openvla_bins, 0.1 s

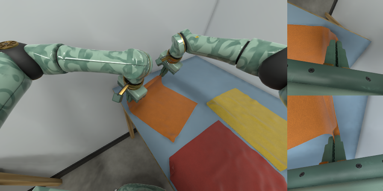R 108 -122 597, -20 40 89, -69 -70 16, 2. L -63 14 474, -21 49 85, -70 -68 22, 2. Base. Head 6 49. Camera 1289, 0 -66 -75

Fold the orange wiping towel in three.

135 134 124 126 130 127 0 136 134 124 128 128 128 5 128 128 128 128 128
